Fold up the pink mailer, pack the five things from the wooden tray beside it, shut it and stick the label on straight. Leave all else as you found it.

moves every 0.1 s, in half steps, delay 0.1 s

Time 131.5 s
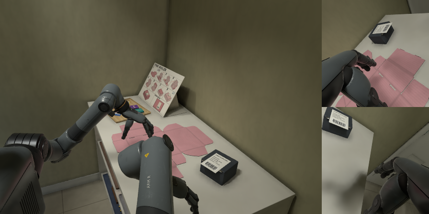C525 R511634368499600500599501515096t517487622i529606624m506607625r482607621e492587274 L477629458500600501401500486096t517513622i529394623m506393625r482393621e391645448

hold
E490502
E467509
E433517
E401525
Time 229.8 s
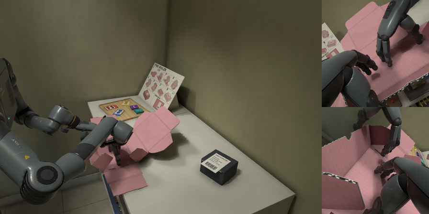C525 R449664466501600503456497590095t517494623i529604624m506606625r482605621e423611366 L423656483512599500410511457079t517503623i528407625m506407624r483407621e322638514

Rm500497502 L528504515486500531500t499491501
L528506515486502531500
L528508515488502532500t500491502
Rt501500500 L528514517487502534500t500492502i500498500m500498500r500498500
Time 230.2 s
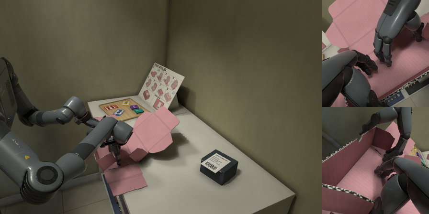C525 R449664466501600503456497590094t515494623i529604624m506606625r482605621e423611366 L427656484488599488410485458077t516501623i528407625m506407624r483407621e334638511

L521530512485500533500t500494502i500496500m500496500r500496500e550490496
Rt504499500 L514542508486500531500e536490507
L509536509491500520500i500498500e520492509
Rt505500500m500497501 Lt501488503
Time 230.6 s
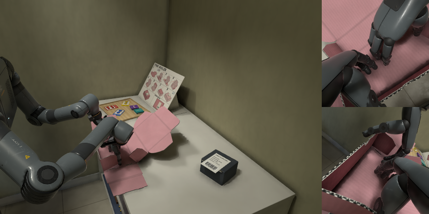C525 R449664466501600503455497589095t516494623i529604624m506605625r482605621e423611366 L429659485468592479415462462081t516504623i528406625m506407624r483404621e343636512

Lm500495501
Li500497500
Rt503501501 Li500497500m500494501
Rt503501501 Li500496500
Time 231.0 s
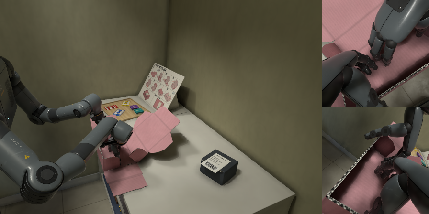C525 R449664466501600503456498590095t517493622i529604624m506605624r482605621e423611366 L429659485468592479415462463081t516504624i528406625m506407624r483404621e343636512

Lt501490501m500493500
Lm500492500
Lt502491501i500495499
Rm500497502 Lm500491501
hold
Li501494498m500490500
Rt502500500 Lt501495500m500489500
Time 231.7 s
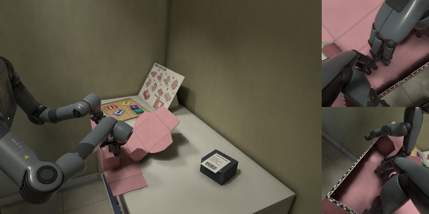C525 R449664466501600503456498590095t518493623i529604624m506605624r482605621e423611366 L429659485469593479415463463078t517500624i528405625m506406624r483403621e343636512

hold
Lt500496501i501494499m500488501
Lt500497501
Lt500498501m500486500
Lm500486500
Rt501500499 Lt501497501m500485500
hold
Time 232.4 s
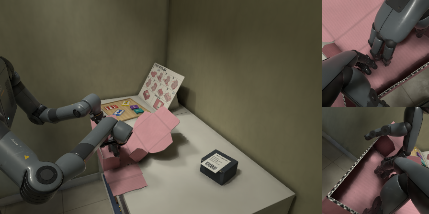C525 R449664466501600503456498590095t518493623i529604624m506605624r482605621e423611366 L429659485468593479415463463080t517502624i528404625m506407624r483403621e343636512

Rt500501500 Lt501497501m500484500
Rt500501500 Lt501497500m500483499
Rm500496502
Lm500482499
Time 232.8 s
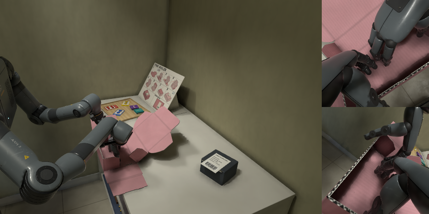C525 R449664466501600503456498590096t518493622i529604624m506606624r482605621e423611366 L429659485468593479415463462080t517502624i528403625m506406624r483403621e343636512

Lt500498500
Lm500481499
Rt499501500
Lt500499500m500480498
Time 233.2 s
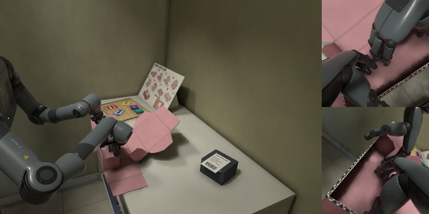C525 R449664466501600503456498590096t518492622i529604624m506606624r482605621e423611366 L429659485469593479415463462080t517502623i528403625m506406625r483403621e343636512

Lm500479498
hold
Rt499501501 Lt500499501i500496499m500478498
hold
Rm500495502 Lm500477498
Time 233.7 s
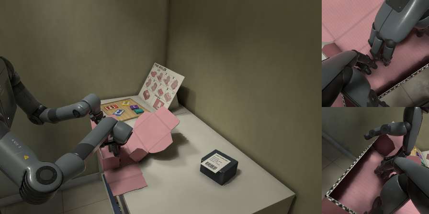C525 R449664466501600503456497590096t518492622i529604624m506605624r482605621e422611366 L429659485469593479415463462082t517503623i528403625m506406624r483403621e343636512

Rt499501500
Li500498500m500476498
hold
Lm500476497
Lt501496501m500475497
Li500499500
Lm500474497
hold
Lm500474496
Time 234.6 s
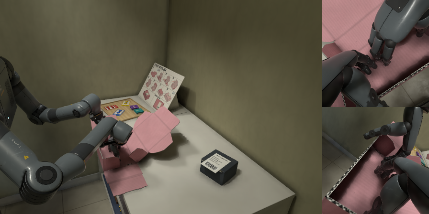C525 R449664466501600503456498590096t517493622i529604624m506605624r482605621e422611366 L429659484469593479415463462083t517503624i528402625m506405625r483403621e343636512

Li500500499
Lm500473496
Lt501496500i500501500
hold
Li500501501
hold
Lt500499500i500501500m500472495
hold
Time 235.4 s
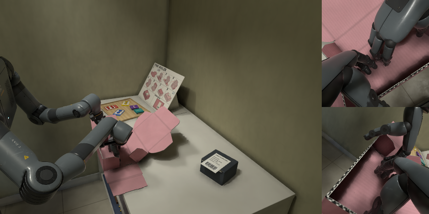C525 R449664466501600503456498590096t517493622i529604624m506605624r482605621e422611366 L429659484469593479415463462080t517501624i528403625m506405624r483403621e343636512

Lm500471495
Lt500499500i500502500
R500502496m500494502
R500460496 Lt500499501
R504418500t500498501m500495502 Lt500499501
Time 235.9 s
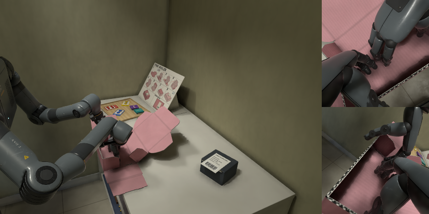C525 R448663465500600501456499590094t517493622i529604624m506602626r482605621e423610365 L429659484468593479415463462081t517502623i528404624m506406624r483403621e343636512

R505400504t500496500m500503499 Li500499500
R510418498499500506500m500505498 Lt501498501
R520446489504502515500t500496499i500502500m500507498r500502500 Lm500471495
R530476483509506524500
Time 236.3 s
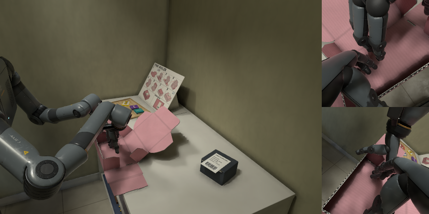C525 R448643464498600501456498590096t517490623i529604624m506604625r482605621e427604364 L429659484468593479415463462083t517504624i528404624m506405624r483403621e343636512

R534500478513508530500 Lt501497500
R537514475515506531500 Lt501496500
R538518473515506531500
R538520473514508533500
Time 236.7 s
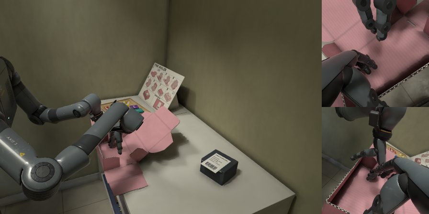C525 R454642459478597511462481590096t517487622i529606623m506607625r482607621e425606363 L429659484468593479415463462082t517503623i528404624m506405624r483403621e343636512

R538520473514508533500
R537522475514508533500 Lt500498501
R537522475512506532500 Li500500501
R536520474513506530500
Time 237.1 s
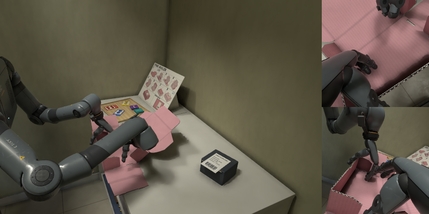C525 R461645453456587523474463589096t517487622i529606623m506607625r482607621e425609367 L429659484468593480415463462082t517503624i528404624m506404624r483403621e343636512

R536520474515508531500
R528518482511506525500
R516512494503502512500 Lm500474496
Lt500497500i500500499
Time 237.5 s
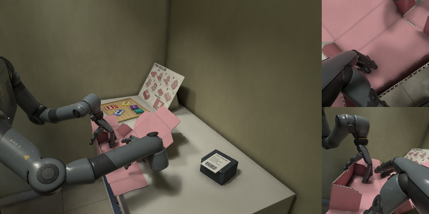C525 R466647448442574533487451586096t517487622i529606623m506607625r482607621e426610371 L429659484469593479415463462083t517503624i528404626m506403624r483403621e343636512

hold
R505504502500500500500
Lm500475497
Rt505503501i500502499 Lt499498501
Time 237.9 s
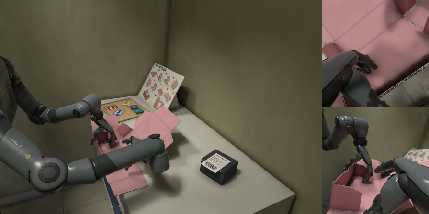C525 R466647448441574533487451586096t517487622i529606623m506607625r482607621e426610371 L429659485469593480415463462082t517502623i528404625m506403624r483403621e343636512

Rt534524502i501508497m500508499r500503499
Rt557554490i503524486m500521495r499512495
Rt555580470i504531478m500534486r498520490 Lt500498500m500476497
Rt519590454i503528477m500532484r497526485
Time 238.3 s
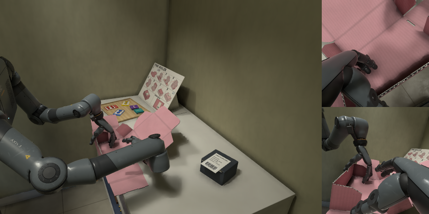C525 R466647448441574533487451586086t561518621i531621616m506621622r481614619e426610371 L429659484469593480415463462083t516503624i528404625m506403624r483403621e343636512

Rt486571459m500521486r497525481
Rm500510491
Rm500507492r499509491 Lm500477498
hold
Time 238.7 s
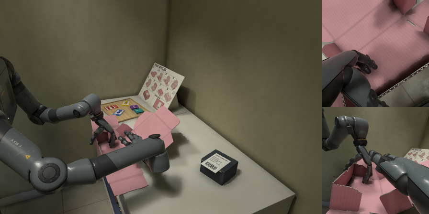C525 R466648448441574533487451586028t562601575i533642597m506648606r478642599e426610371 L429659484469593480415463462082t516503623i528404625m506403624r483403621e343636512

R507516508
R513536519 Lt501498501m500477498
R516550527
R516554527 Lm500478498
